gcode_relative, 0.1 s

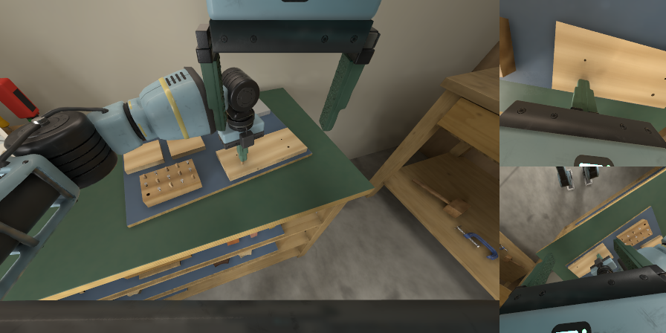R 364 -28 340, 0 0 -100, 0 100 0, 110. L 567 20 60, 1 -2 -100, 44 -90 2, 0. Base. Head 0 50. Camera 187 0 466, 64 0 -77, 0 -100 0

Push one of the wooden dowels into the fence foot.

T2 G91 G1 X-0.2 Y0.5 Z1.1
